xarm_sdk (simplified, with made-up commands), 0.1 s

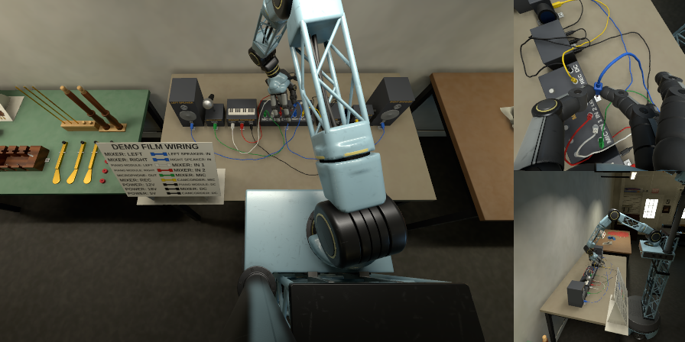R 681 40 209, -27 -52 -81, -89 45 1, 6, tips 0 -19 175, 30 95 176, 0 11 177, -30 94 176. Base. Head 0 69. Camera -4 204 1104, 36 0 -93, 0 -100 0
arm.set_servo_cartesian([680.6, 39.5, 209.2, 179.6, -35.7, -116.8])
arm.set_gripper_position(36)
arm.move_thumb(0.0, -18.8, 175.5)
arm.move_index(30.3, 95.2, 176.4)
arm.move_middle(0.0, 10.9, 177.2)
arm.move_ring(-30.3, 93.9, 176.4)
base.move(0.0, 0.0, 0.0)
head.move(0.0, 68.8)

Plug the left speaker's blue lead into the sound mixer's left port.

arm.set_servo_cartesian([705.3, 49.6, 194.7, 180.9, -41.8, -110.1])
arm.set_gripper_position(0)
arm.move_thumb(0.0, 11.5, 159.6)
arm.move_index(30.3, 95.1, 176.5)
arm.move_middle(0.0, -31.2, 149.3)
arm.move_ring(-30.3, 94.0, 176.4)
base.move(0.1, 0.0, 0.0)
head.move(0.0, 68.6)
